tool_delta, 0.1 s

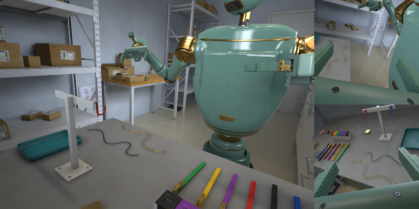R -113 24 869, -5 36 -93, -99 13 10, 105. L 279 18 491, -68 12 72, 73 -2 69, 110. Camera 1085, 1 27 96, 100 -4 0

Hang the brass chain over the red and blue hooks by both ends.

R480510513497493501490 L478490522507492495485
